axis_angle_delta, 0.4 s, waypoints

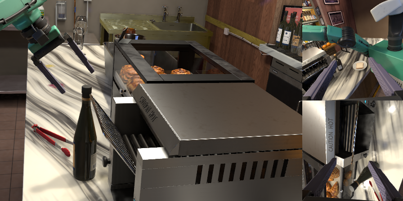R 570 -301 407, 17 -58 -79, -22 76 -61, 80. L 331 58 505, -47 -86 -18, -86 49 -13, 80. Camera -406 -481 743, 93 -2 -36, 1 -100 8

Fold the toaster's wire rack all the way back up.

done
